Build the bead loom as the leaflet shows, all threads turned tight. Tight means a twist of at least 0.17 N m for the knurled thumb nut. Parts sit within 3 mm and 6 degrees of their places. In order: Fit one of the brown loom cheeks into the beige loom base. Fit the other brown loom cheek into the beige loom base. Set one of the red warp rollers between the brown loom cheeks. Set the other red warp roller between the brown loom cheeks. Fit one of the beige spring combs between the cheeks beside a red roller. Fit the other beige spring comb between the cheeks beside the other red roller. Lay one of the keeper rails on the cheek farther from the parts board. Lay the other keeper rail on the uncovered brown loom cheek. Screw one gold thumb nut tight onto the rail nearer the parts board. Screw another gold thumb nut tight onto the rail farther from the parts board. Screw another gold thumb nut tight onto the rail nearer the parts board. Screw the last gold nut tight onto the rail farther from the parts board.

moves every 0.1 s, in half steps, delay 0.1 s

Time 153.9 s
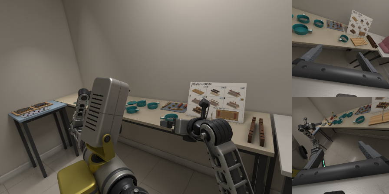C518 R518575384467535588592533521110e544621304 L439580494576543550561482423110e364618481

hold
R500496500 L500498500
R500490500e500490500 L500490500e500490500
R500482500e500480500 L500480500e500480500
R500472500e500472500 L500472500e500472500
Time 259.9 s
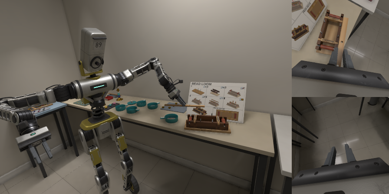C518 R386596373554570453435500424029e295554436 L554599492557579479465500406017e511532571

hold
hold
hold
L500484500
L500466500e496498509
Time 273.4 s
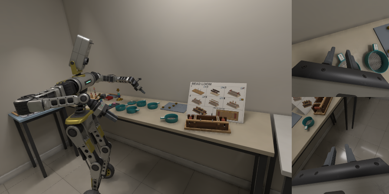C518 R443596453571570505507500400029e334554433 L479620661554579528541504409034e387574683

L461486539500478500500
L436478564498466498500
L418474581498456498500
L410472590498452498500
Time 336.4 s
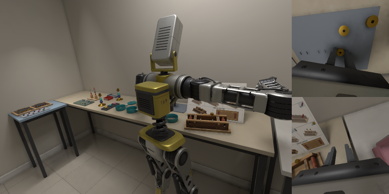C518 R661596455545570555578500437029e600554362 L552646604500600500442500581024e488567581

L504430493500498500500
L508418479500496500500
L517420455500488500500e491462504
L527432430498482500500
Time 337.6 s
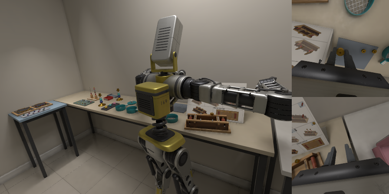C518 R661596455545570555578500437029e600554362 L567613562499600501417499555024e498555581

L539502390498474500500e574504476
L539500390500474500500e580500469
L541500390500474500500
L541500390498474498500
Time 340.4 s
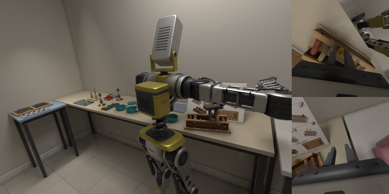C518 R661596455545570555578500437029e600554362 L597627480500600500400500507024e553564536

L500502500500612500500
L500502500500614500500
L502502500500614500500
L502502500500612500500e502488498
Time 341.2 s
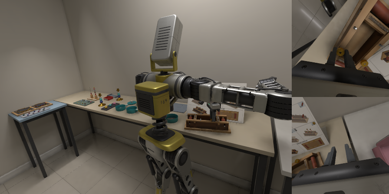C518 R661596455545570555578500437029e600554362 L597627480500600500527500596024e553561537

L502502500500612500500e500490502
L502502500500612498500
L502502500500612498500
L502502500500612500500
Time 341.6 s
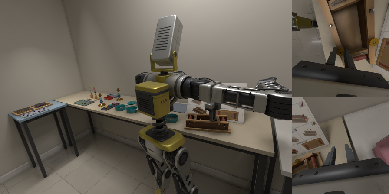C518 R661596455545570555578500437029e600554362 L597627480500600500589500545024e553560537

L502502500502612498500
L500502500500612498500e502490498
L500502500500612500500
L500502500500612498500
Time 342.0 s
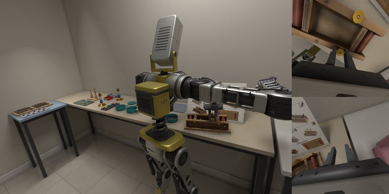C518 R661596455545570555578500437029e600554362 L597627480500600499596500473024e553560537

L500502500500612498500
L500502500500612500500
L500502500500612500500e500492500
L500502500500614500500
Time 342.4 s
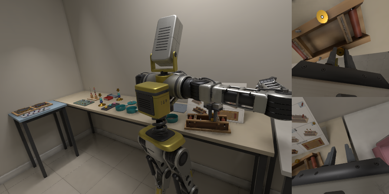C518 R661596455545570555578500437029e600554362 L597627480500600499535499406024e553559537

L500502500502614500500
L500502500500612498500
L500502500500604500500
L500502500500566500500
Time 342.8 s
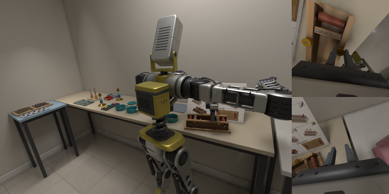C518 R661596455545570555578500437029e600554362 L597627480500600499463499407024e553559536

hold
hold
L500500500500500500500
hold
L500502500500492500510e500496500
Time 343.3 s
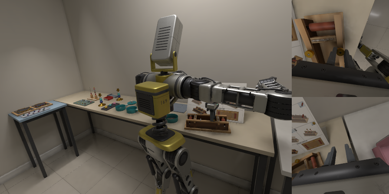C518 R661596455545570555578500437029e600554362 L597627480500600500438499422024e553559536

L500502500500450500509e500496500
L500502500500404500500
L500500500500384500500
L500498500500380500500e500500500
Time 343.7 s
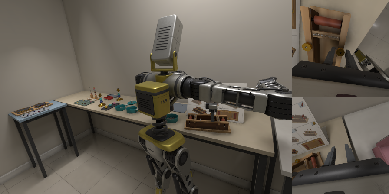C518 R661596455545570555578500437029e600554362 L597628480500600500480500402033e553559536

L502500500500380500500
L502500500500380500500e500498500
L500500500500380500500
L500500500500380500500
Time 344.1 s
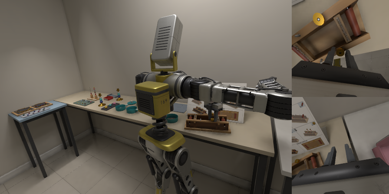C518 R661596455545570555578500437029e600554362 L597628480500600500564500423033e553559536

L500500500498380500500e500504500
L500500500500380500500
L500500500500380500500
L500500500500380500500e500500500
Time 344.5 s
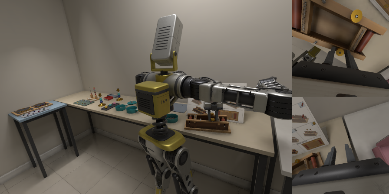C518 R661596455545570555578500437029e600554362 L597628480501600500600499502033e553561536

L500500500500380500500
L500500500500380500500
L500500500498380500500e500506500
L500500500498380500500
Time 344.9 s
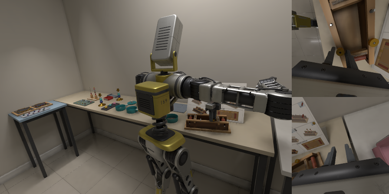C518 R661596455545570555578500437029e600554362 L597628480500600501560499580033e553561536

L500500500500380500500
L500500500500380500500e500504498
L498500500500380500500
L498500500498380500500e500500502
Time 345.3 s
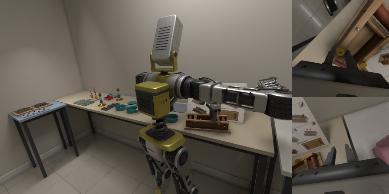C518 R661596455545570555578500437029e600554362 L597628480500600501486499599033e553562536

L500500500498380500500
L502500502500384500500
L500500500500400500500
L500500500500424500481
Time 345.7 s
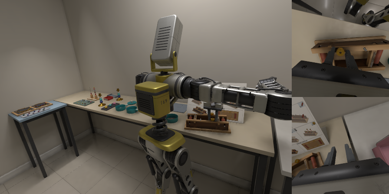C518 R661596455545570555578500437029e600554362 L597628480500600500415500552033e553563536

L500500500500458500500
hold
hold
L500500500500508500500
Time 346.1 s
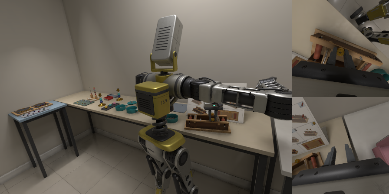C518 R661596455545570555578500437029e600554362 L597628480500600500402500519022e553565536

L500500500500548500500e502492498
L500500500500592500500
L500500500500612500500
L500500500500616500500e502490498
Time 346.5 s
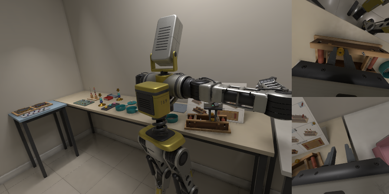C518 R661596455545570555578500437029e600554362 L597628480500600500414500551022e553563536

L500502500500616500500
L500502500500616500500
L500502500500616500500
L500502500500616500500e502490498
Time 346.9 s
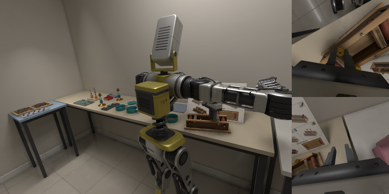C518 R661596455545570555578500437029e600554362 L597628480500600500494500600022e553562536

L500502500502616500500
L500502500502616500500
L500502500500616500500
L500502500500614498500e500494502
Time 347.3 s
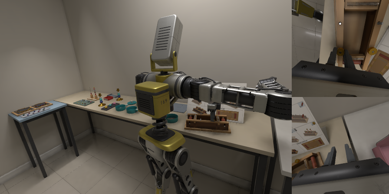C518 R661596455545570555578500437029e600554362 L597628480500600500564500577022e553561536

L500502500500616498500
L500502500500616500500
L500502500500616500500
L500502500500616498500e500496502
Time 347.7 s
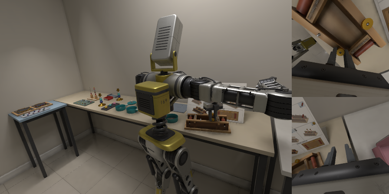C518 R661596455545570555578500437029e600554362 L597628480500600499600500501022e553560536

L500502500500616498500
L500502500500616498500
L502502500500616500500e500492500
L502502500500616500500
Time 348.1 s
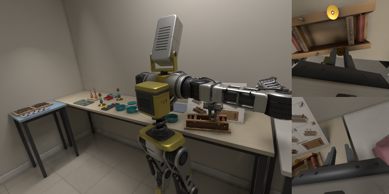C518 R661596455545570555578500437029e600554362 L597628480500600499566499425022e553560537

L502502500500616498500
L500502500500616498500
L500502500500616498500
L500502500500608500500e500492500
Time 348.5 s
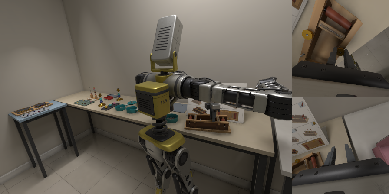C518 R661596455545570555578500437029e600554362 L597628480500600499485499401022e553559536

L500502500500568500500
hold
L500502500500504500500
hold
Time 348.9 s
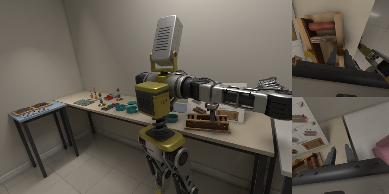C518 R661596455545570555578500437029e600554362 L597628480500600499438499422022e553558536

hold
L500502500500450500511
L500502500500400500500
L502500500500380500500
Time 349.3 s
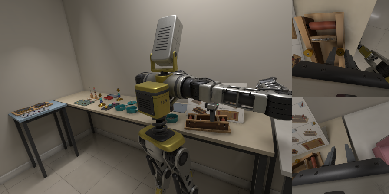C518 R661596455545570555578500437029e600554362 L597628480500600499449499414034e553558536

L500498500500380500500e500500500
L500500500500380500500
L500500500500380500500
L500500500500380500500e500502500
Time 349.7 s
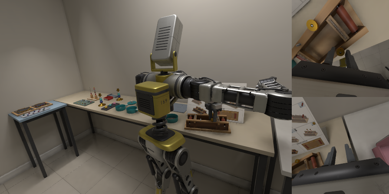C518 R661596455545570555578500437029e600554362 L597628480500600499545499411033e553560537

L500500500500380500500
L500500500500380500500
L500500500500380500500e500498500
L500500500500380500500
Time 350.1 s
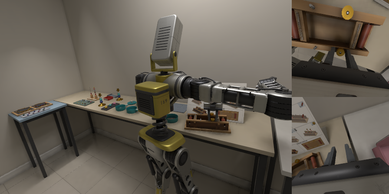C518 R661596455545570555578500437029e600554362 L597628480501600500598499480033e553560537

L500500500500380500500
L500500500498380500500
L500500500498380500500e500502500
L500500500500380500500
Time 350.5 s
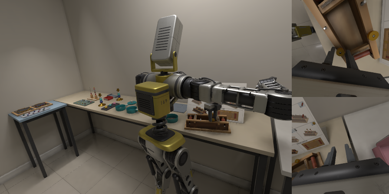C518 R661596455545570555578500437029e600554362 L597628480501600500583499555033e553561537

L500500500500380500500
L500500500498380500500e500504500
L500500500498380500500
L500500500500380502500
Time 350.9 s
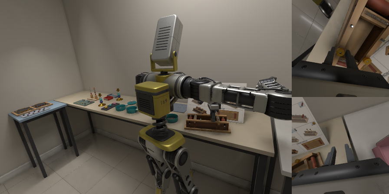C518 R661596455545570555578500437029e600554362 L597628480501600500509500600033e553562537

L500500500500380502500e500506498
L500500500500380500500
L500500500500380500500
L500500500500380500500e498506502
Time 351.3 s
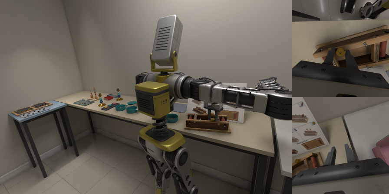C518 R661596455545570555578500437029e600554362 L597628480500600500428500569033e553563536

L500500500500384500500
L500500500500408500500
L500500500500436500481
L500500500500466498500
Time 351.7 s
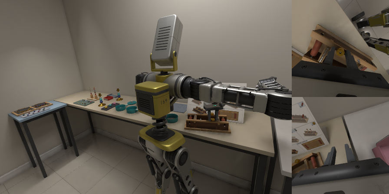C518 R661596455545570555578500437029e600554362 L597628480499600500401499490033e552565536

hold
L500500500500498500500
L500500500500508500500
L500500500500548500500e502488500
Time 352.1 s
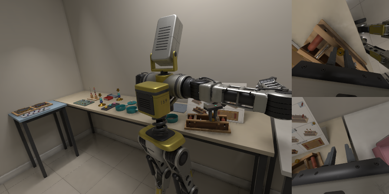C518 R661596455545570555578500437029e600554362 L597628480500600500402500480022e552565536

L500500500500590500500
L500500500500610500500
L500500500500614500500
L500500500500616500500e502490498
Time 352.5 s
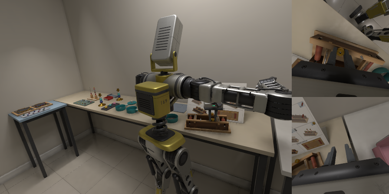C518 R661596455545570555578500437029e600554362 L597628480500600500410500544022e553564536

L500500500500616500500
L500500500500616500500
L500500500500614500500
L500500500500614500500e502488498
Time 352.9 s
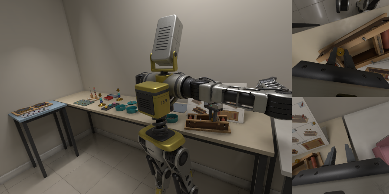C518 R661596455545570555578500437029e600554362 L597628480500600500465500594022e553563536

L500500500500616498500
L500500500500616498500
L500502500502614500500
L500502500502614500500
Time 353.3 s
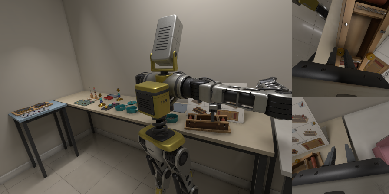C518 R661596455545570555578500437029e600554362 L597628480501600500557500582022e553561536

L500502500502616500500e500492500
L500502500500616498500
L500502500500616498500
L500502500500614500500
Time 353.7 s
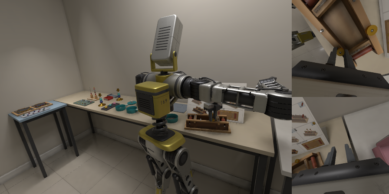C518 R661596455545570555578500437029e600554362 L597628480500600500598500521022e553560537

L500502500502614500500e500494498
L500502500502616498500
L500502500500616498500
L500502500500614500500e500492502
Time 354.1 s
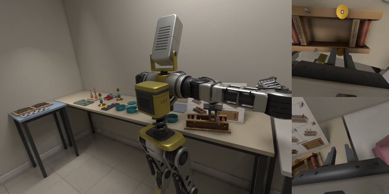C518 R661596455545570555578500437029e600554362 L597628480500600500572500431022e553560536

L500502500500614500500
L500502500500616500500
L500502500500616500500
L500502500500616500500e500494500
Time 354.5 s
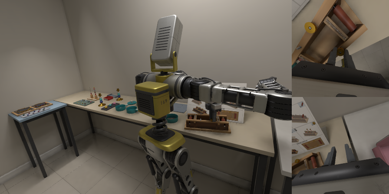C518 R661596455545570555578500437029e600554362 L597628480500600499506499400022e553559536

L500502500500606500500
L500502500500566500500
L500502500500526500500
hold
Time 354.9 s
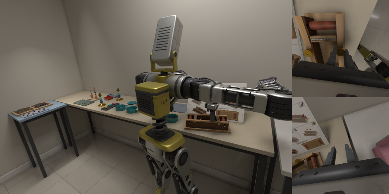C518 R661596455545570555578500437029e600554362 L597628480500600499438499421022e553558536

hold
L500502500500448500511
L500502500500398500500
L500500500500380500500e500500500
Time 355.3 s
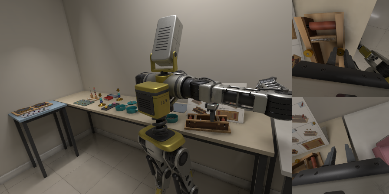C518 R661596455545570555578500437029e600555362 L597628480500600499459499409033e553559536

L500498500500380500500
L500498500500380500500
L500500500500380500500e500502500
L502500500500380500500
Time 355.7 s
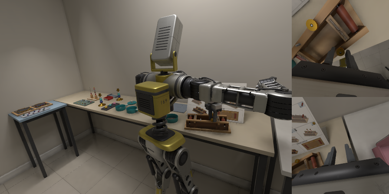C518 R661596455545570555578500437029e600554362 L597628480500600499546499411033e553559536

L502500500500380500500
L500500500500380500500e500498500
L500500500500380500500
L500500500500380500500
